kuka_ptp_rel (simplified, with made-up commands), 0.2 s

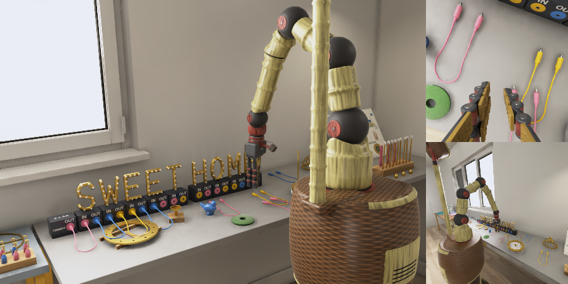R joints 1 13 37 105 5 21 -27, 509 0 106, 6 3 -100, 37 -93 -1, 23. Torso joints 244. Base. Camera -816 1037 671, 82 -52 -22, -54 -84 -3

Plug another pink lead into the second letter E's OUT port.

PTP_REL {A1 4.57, A2 1.12, A3 1.79, A4 0.08, A5 1.29, A6 -2.70, A7 -7.60}
